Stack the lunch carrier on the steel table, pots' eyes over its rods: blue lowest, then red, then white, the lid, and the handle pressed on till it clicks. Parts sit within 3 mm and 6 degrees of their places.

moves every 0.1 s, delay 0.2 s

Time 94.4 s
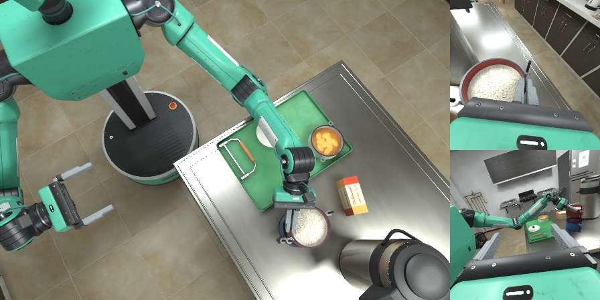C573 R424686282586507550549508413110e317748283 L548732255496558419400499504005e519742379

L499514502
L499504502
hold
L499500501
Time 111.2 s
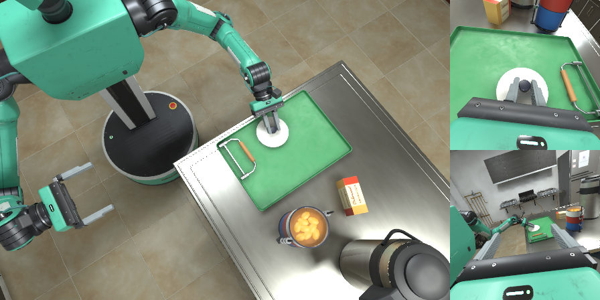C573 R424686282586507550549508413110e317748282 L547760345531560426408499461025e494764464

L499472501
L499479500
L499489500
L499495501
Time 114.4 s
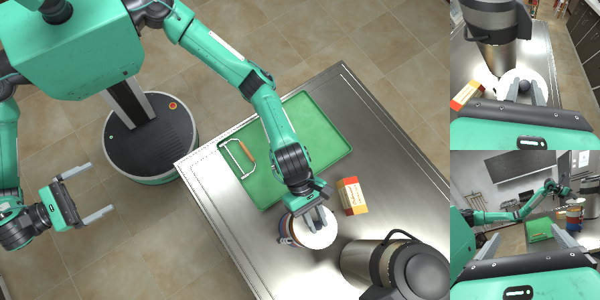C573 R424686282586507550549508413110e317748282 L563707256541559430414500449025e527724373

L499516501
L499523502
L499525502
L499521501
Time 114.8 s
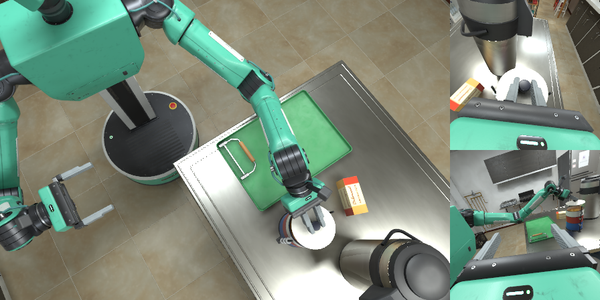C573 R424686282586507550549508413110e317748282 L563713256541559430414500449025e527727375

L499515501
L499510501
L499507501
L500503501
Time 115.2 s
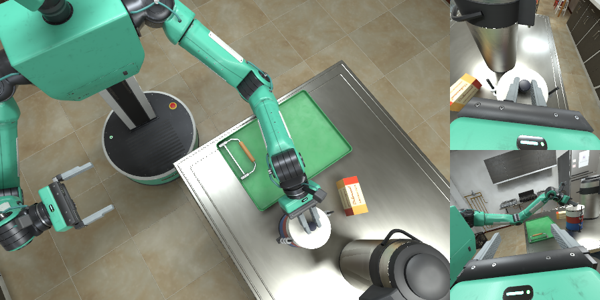C573 R424686282586507550549508413110e317748282 L563721256541559430414500449025e526731377

hold
hold
L500502501501500501519
hold
hold
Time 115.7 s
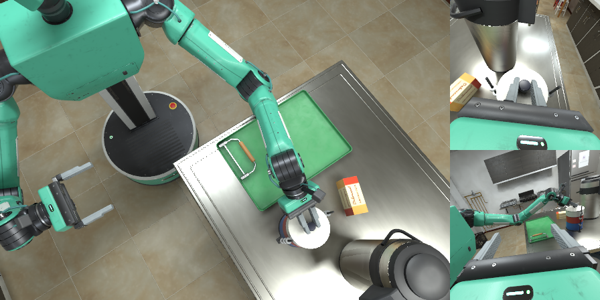C573 R424686282586507550549508413110e317748282 L563721256541558430414500449025e526731377

hold
hold
hold
hold
hold
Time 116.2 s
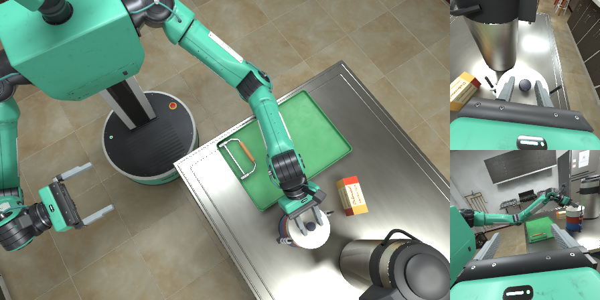C573 R424686282586507550549508413110e317748282 L563722256540559430414500449044e526731377

L497489505
L493480511501500501500
L484484527504499502500
L475496543506499504500
L471506551508499505500e506513527
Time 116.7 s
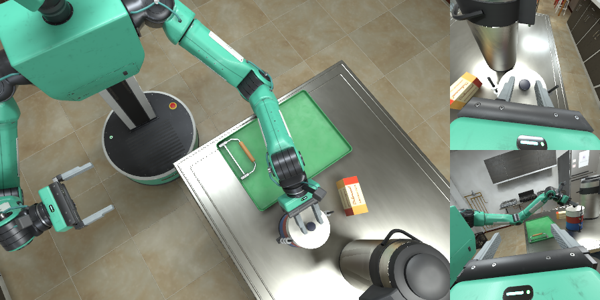C573 R424686282586507550549508413110e317748282 L561717259540560431414499449044e527730379

L471511552508499505500e504514527
L471516549508499505500
L470520548508499505481
L471524548509499505500
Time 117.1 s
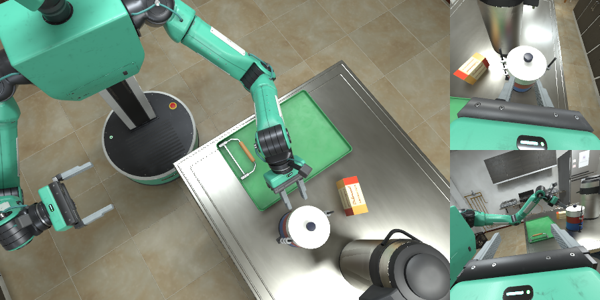C573 R424686283586507550550508413110e317748282 L549720280537570438415499448044e530736392

L472528548509499506500
L473530546508499506500e503507536
L473533545508500505500e505501539
L474535543508500505500e502503538
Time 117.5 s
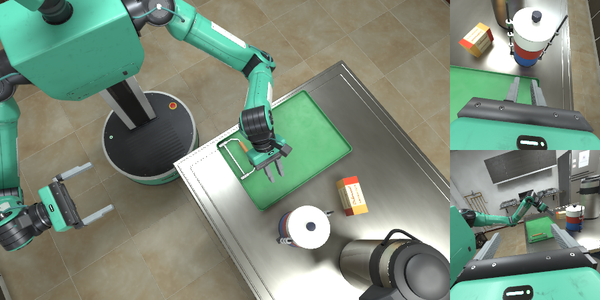C573 R424686282586507550550508414110e317748282 L538730299532579447416499446025e531740406

L475537542509499506500
L476540540509499506500
L478539535508499505500
L483534527506499504500
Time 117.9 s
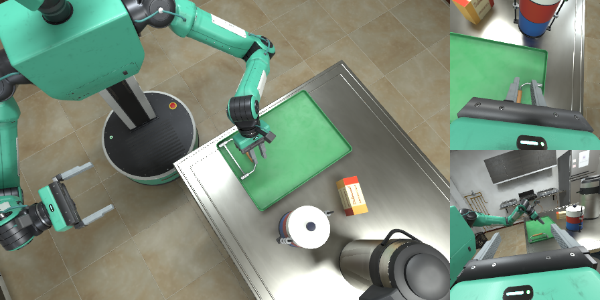C573 R424686283586507550549508413110e317748282 L527745317527586457416499445025e531742422

L489524517504500503500
L495513508
hold
L499500501501500500500
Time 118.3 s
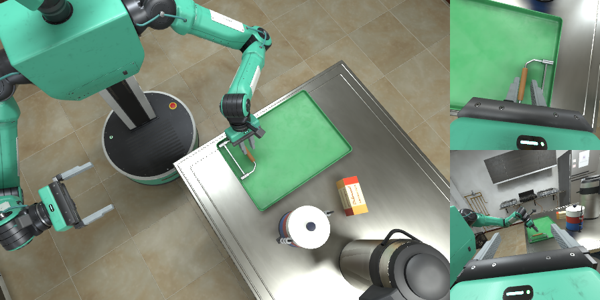C573 R424686283586507550549508413110e317748282 L521758327523590464417499445025e529744430

hold
hold
L500506500
L501513500
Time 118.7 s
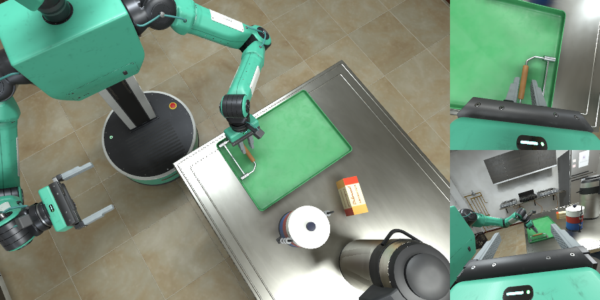C573 R424686282586507550549508413110e318748282 L521759327523591465417499445025e529744430

L500518500
L500518500
L499515500
L499510501
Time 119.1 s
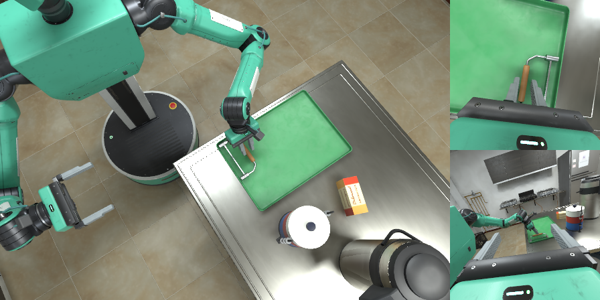C573 R424686282586507550549508413110e318748282 L522765327523591465417499445025e527746432

L499505501
L500501501
hold
L500499501500499500475
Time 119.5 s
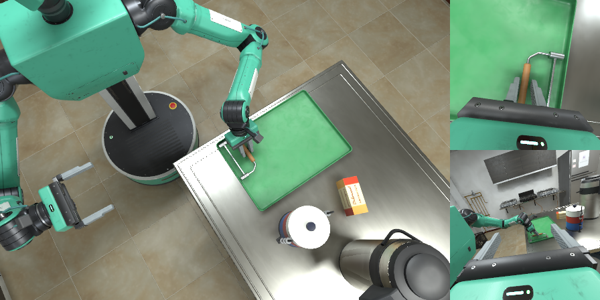C573 R424686282586507550549508413110e317748282 L522769327523591465417499445025e527747433

L499499501
hold
hold
hold
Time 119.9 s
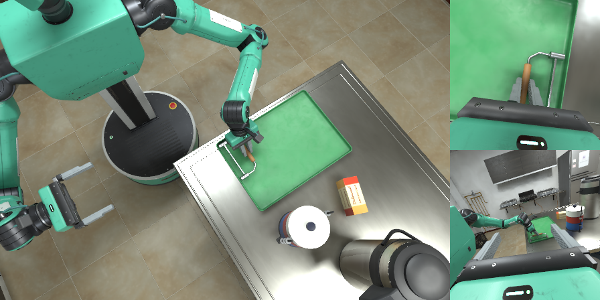C573 R424686282586507550549508413110e317748282 L522769327523591465417500444015e527747433

hold
L499488501
L499476501
L500466500
L499462500
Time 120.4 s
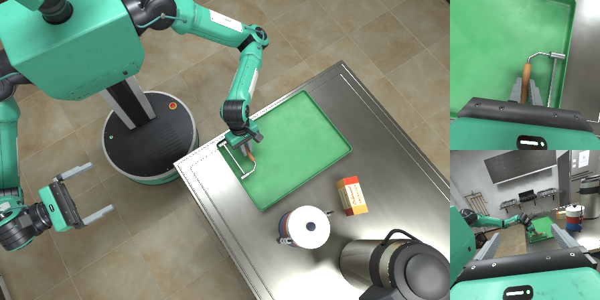C573 R424686282586507550549508413110e317748282 L522764327523591465417500444015e528746432

L499465501
L499474501e508489491
L499486501e506492496
hold
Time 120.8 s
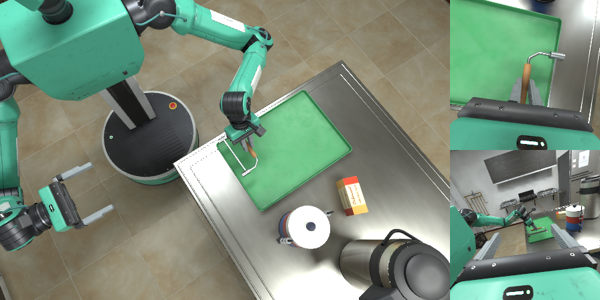C573 R424686282586507550549508413110e317748282 L522751327523591465417499444015e531741427

hold
hold
L502493497499503496500
L505487493498505493500
